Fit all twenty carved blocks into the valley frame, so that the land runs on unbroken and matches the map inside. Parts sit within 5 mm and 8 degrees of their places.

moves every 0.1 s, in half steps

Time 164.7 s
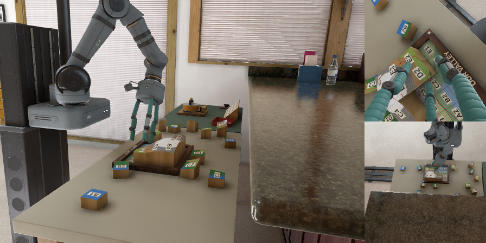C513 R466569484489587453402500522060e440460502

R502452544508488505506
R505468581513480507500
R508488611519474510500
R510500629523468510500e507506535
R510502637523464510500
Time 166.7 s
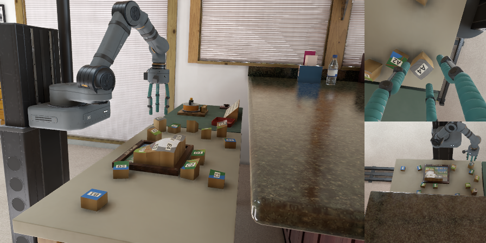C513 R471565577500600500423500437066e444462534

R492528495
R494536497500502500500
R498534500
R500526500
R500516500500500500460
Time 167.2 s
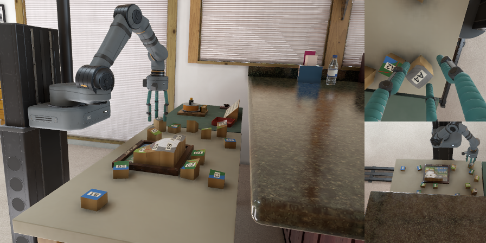C513 R470573577500600499422499438066e445465536

R500508500500500500460
R500506500500500500460
R500502500500500500460
R500500500500500500460e495508491
R500500500500500500460e495508493
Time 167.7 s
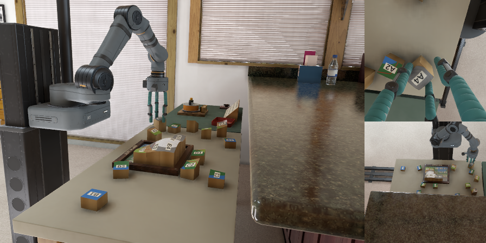C513 R470574577500600499422499438053e445466537

R500500498500500500460
R500500500
hold
hold
hold
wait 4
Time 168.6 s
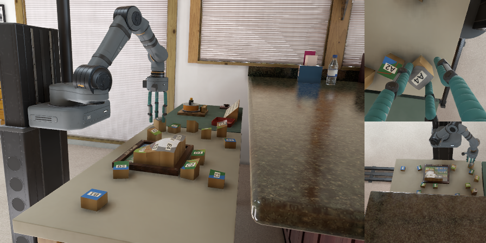C513 R470574577500600499422499438052e445467536

R500486500
R500468500500502500500
R503438492500508500500
R508418483500518500500
R517424463500542500500
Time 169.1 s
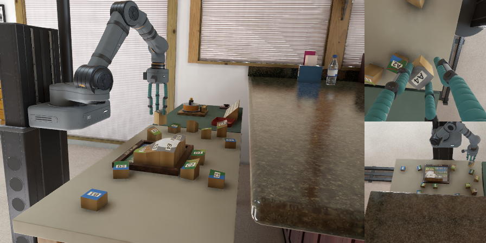C513 R471562575500600500418500443052e442462531

R527446444500564500500
R537470429500580500500
R539490419500590502500
R540500415500592502500
R542500417500592500500
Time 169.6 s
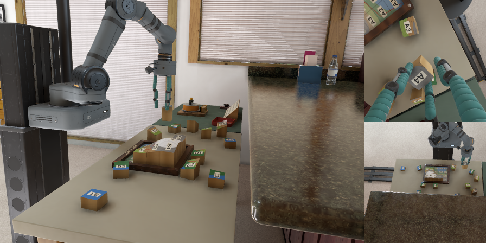C513 R480554557499600500401499514052e442459518

R540500417498594500500
R540500417498594500500
R540502417498594500500
R540504417500594498500
R540514417498594498500e515514465
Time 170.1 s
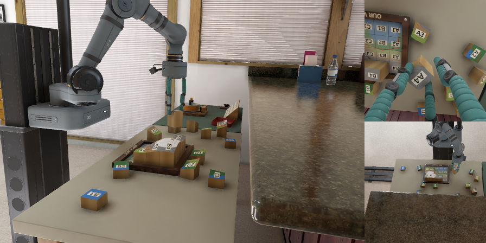C513 R491555534499600500448499586052e444459508

R540526417498592500500e521520466
R537536425500584500500
R532540437500572498500
R522530456498550498500
R510516475498530498500
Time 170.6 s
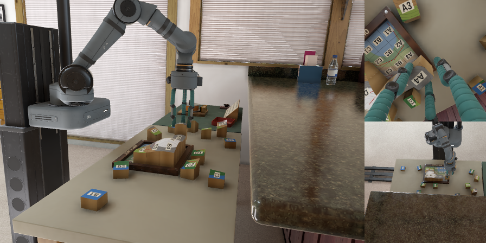C513 R500564516498600500517500599052e451464501

R505504490
R500502498500502500500
R500500500
R500500500500500500500
hold
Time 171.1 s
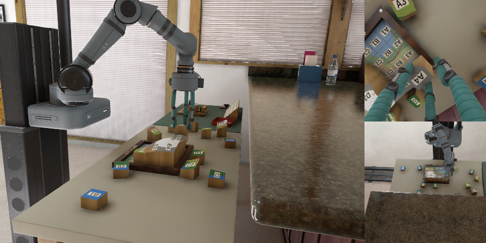C513 R501564515499600500522500597052e451464500

hold
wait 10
R499502494
R497506488
R495508486
R497508490
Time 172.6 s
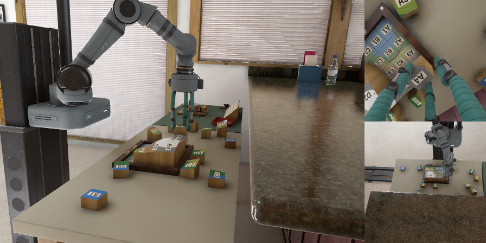C513 R500566513499600500522500597052e451464499

R499514494
R498520496
R500524496
R502522498
R502516500
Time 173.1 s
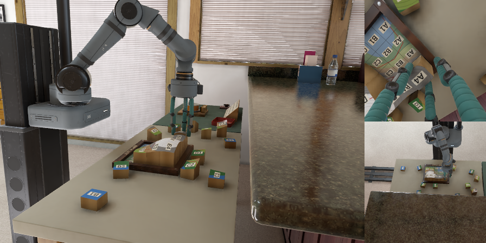C513 R500571512499600500522500597052e452466499

R502510500
hold
hold
hold
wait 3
R500500500500500500510
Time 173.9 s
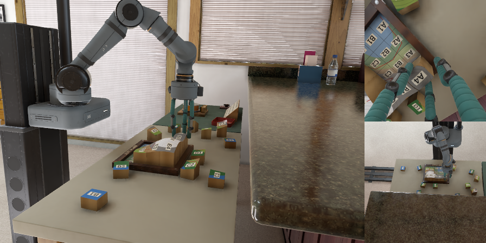C513 R501572512499600500522500597052e453467499

R500500500500500500508
hold
hold
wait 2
R500486500
R500468502
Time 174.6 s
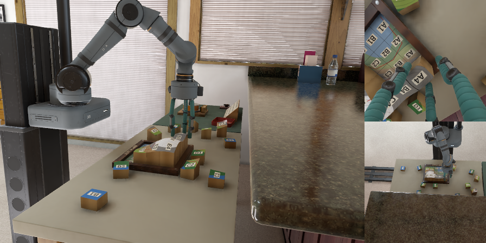C513 R501571512499600500522500597060e452466499

R503450506500496500500
R511442515500488500500
R529458537500468500500
R547482562500446500506
R567498586500426502500
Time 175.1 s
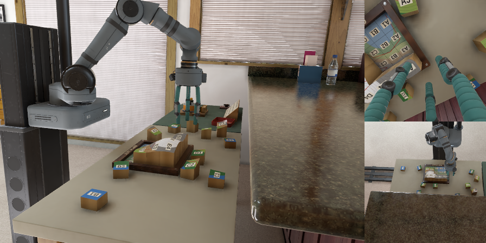C513 R506560519499600501499499600061e454465503

R579500602498414500500
R583502608500408500500
R582502610500406498500
R584506610500404498500
R583508608500406498500
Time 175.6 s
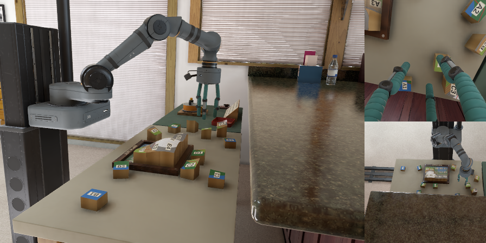C513 R528560548498600500424499565066e476477525

R577510599500414498500
R567512586500426496500
R547510558500448496500
R527504533500470498500
R513500511500486498500
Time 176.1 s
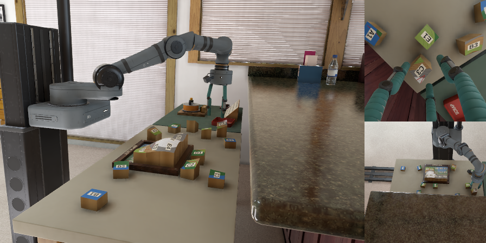C513 R542563568498600500401498512066e489492546

R506500503
R502500500
hold
R502504500
R502520500
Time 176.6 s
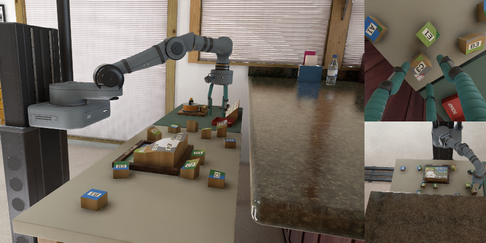C513 R543563568499600500401499510066e489492546

R500540498502498500500e501518486
R500554498
R500556498
R500544502
R500528502500500498460
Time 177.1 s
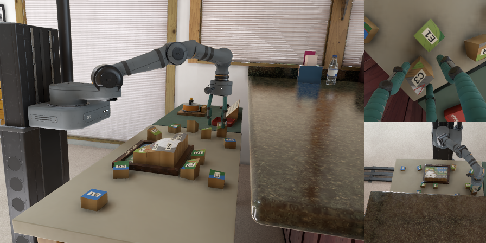C513 R543575568499600500400499509066e490498544

R502512498500500498460
R500504498500500500460
R500502500500500500460
R500502502500500500460
R500502500500500500460
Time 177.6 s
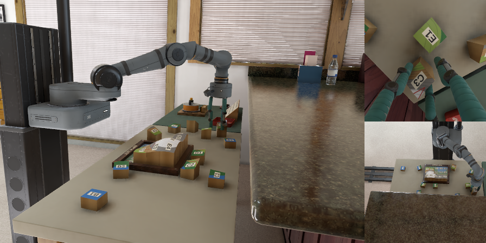C513 R543577568500600500400500510053e490498544

R500502500500500500460
R500502500500500500460
hold
hold
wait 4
R500488500
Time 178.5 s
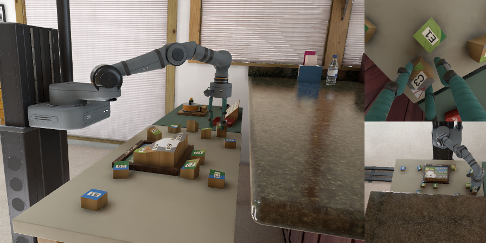C513 R543577568500600500400500510052e490498544

R496470498500502500500
R487438487500510500500
R473414469500520500500
R451406443500538500500
R429416423500552502500
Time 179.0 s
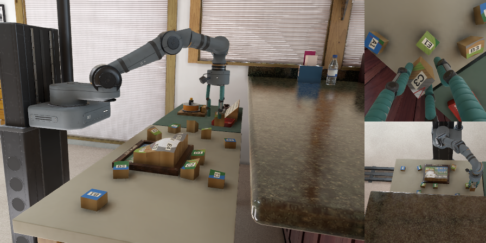C513 R537560562501600500403501525052e483485537

R416442408502562502500
R410468402500566502500
R409488399500568504500e418448412
R406498401500570504500
R406500401502570504500
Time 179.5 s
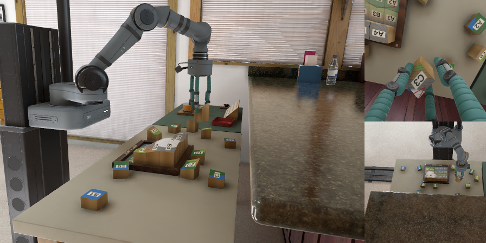C513 R514552536501600500435501576052e460467513

R408500401500568502500
R410500402500568502500
R410500404500568502500
R412500404500566504500
R418500410500562504500
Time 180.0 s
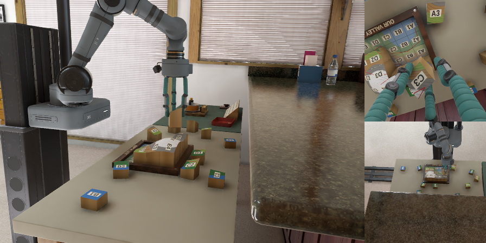C513 R488552507500600500499500600052e433456492

R434510428500550502500
R453524448498536502500
R474550472498520502500
R491568489500508500500
R498562498500502500500
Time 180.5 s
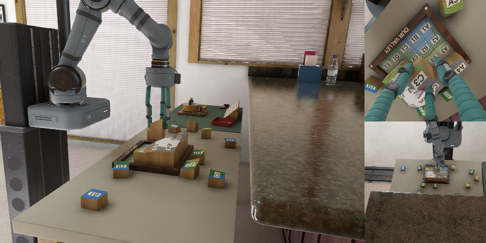C513 R479562497499600500523501597052e431456489

R500540500
R500518500
hold
R500500500
hold
hold
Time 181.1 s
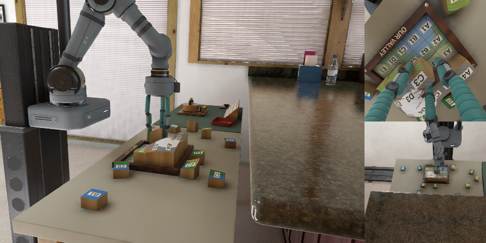C513 R479567497500600500523500597052e433458490

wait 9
R499504494
R497506486
R495508486
R497508490
R499514494
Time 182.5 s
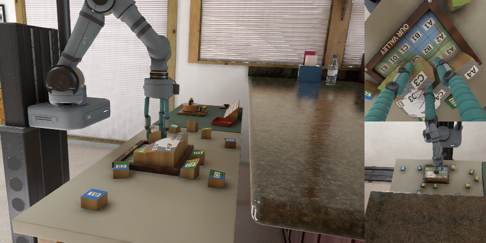C513 R478569494500600500523500597052e433458489

R498520498e508510499
R498524498e510512499
R498522498e508512499
R500516500
R500510500
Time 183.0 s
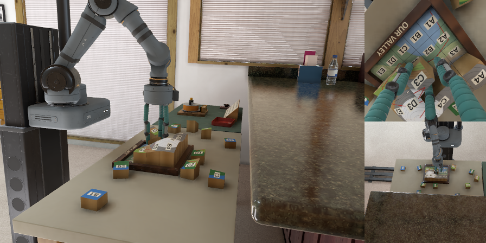C513 R478575494500600500523500597052e436461488

hold
hold
hold
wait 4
R500500500500500500510
R500500500500500500508
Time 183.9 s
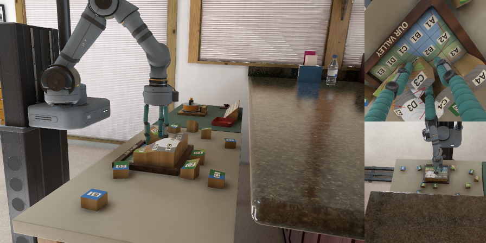C513 R478575494499600500523500597054e436461488

hold
hold
R502494500
R502480500
R500460500
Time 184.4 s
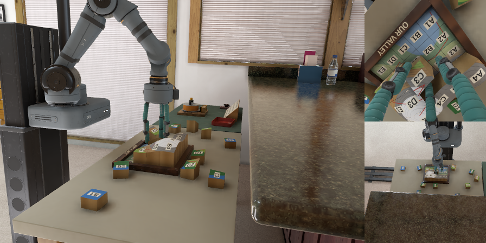C513 R478571494500600500523500597060e433459488

R500438500
R494434501
R481456506498500496500
R461480513497500490500
R434492520496500482500
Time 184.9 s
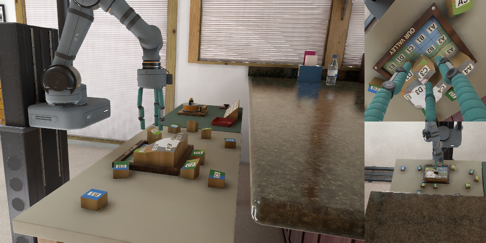C513 R472561495506600498523501597060e423454488

R424500523496500480500
R436514518497500484500
R463534511499500492500
R488564505e525514516
R498578502e546526522
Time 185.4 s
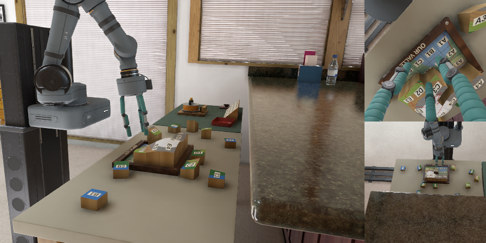C513 R461571498516599495523501597060e410453488

R498562500e539526518
R502540500
R508524499
R514516497
R521506494
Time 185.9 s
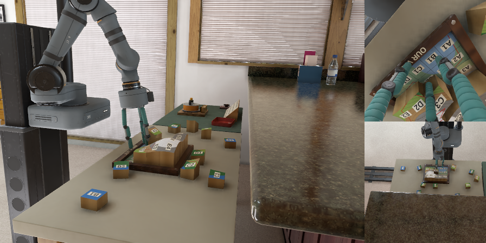C513 R463579498516599496523500597060e418458491

R525502492
R531500493
R531500493
R521500494
R508500497
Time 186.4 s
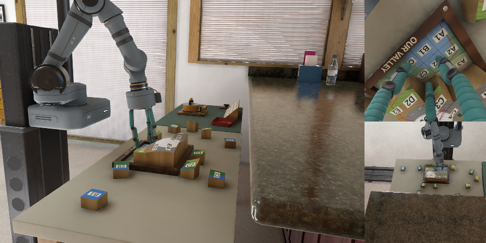C513 R469579496516599496523500597060e423459491

hold
R502498500
hold
hold
R500500500
R498500500
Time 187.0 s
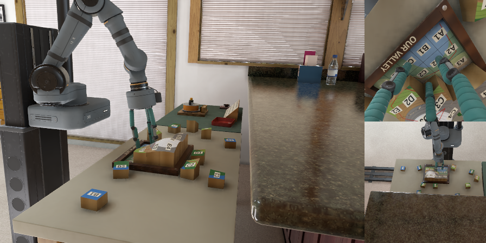C513 R469579496516599496523500597060e424459491

R496496500
R494490501
R496480502
R498462500
R500432498502502500500
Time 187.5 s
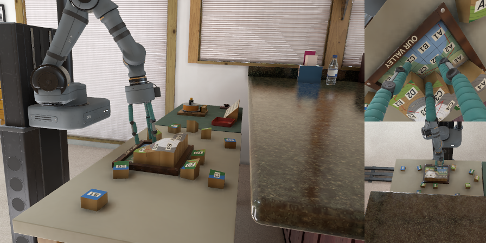C513 R468573496516599496523500597060e419457490

R504418496502510500500
R511430487504526502500
R518454476508546503507
R527478464512568503500
R532494457514582503500
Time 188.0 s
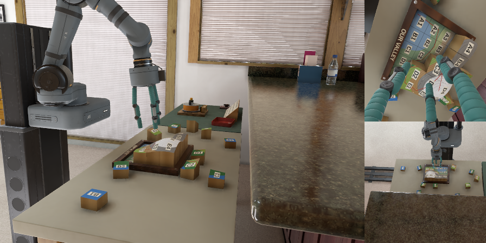C513 R473559490513599498560494580067e413453486

R534500453514590505500
R537500451512594505500
R537500451510594503500
R535502451508592503500
R535500451508592505500e540522480
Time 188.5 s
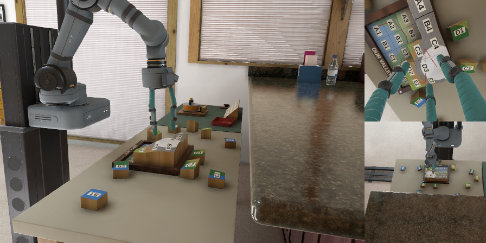C513 R483559478507600500600494504067e425457482

R537500451508592505500e540524478
R535500451506594505500e542522478
R536500453504594504500
R536502453503592506500
R537502451503594506500
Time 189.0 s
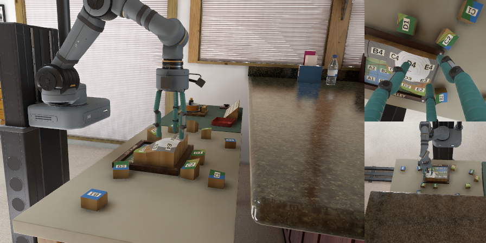C513 R493559465500600502566501425067e437463475

R537502451501594506500
R535504451499594506500
R534508453497592508500
R534512453497590508500
R532514459497582506500
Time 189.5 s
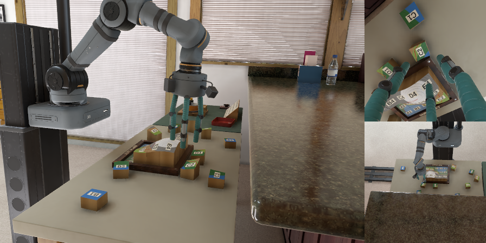C513 R502561452495600504485503401067e451471469

R525512466495566506500e534534483
R516506477498544504500
R509504487498522502500
R505502494498508500500
hold
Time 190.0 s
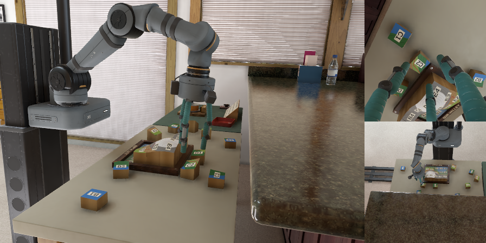C513 R506562448493600504458500409067e457477466

hold
R498518502
R498540502
R500554500
R500558500
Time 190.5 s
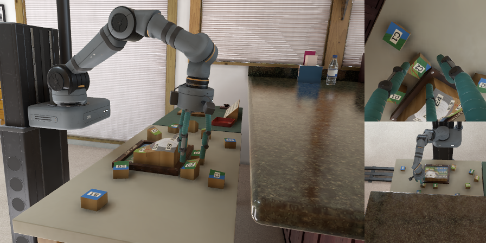C513 R506571448493600503458500409067e458479465

R500556500
R498550500
R500536500
R500522500500500498460
R500510500500500498460
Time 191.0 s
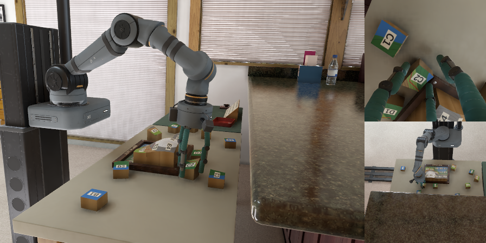C513 R505582448493600504458500409064e460483464

R500504500500500500460
R500502500500500500460
R500502500500500500460
R500502500500500500460
R500502500500500500460
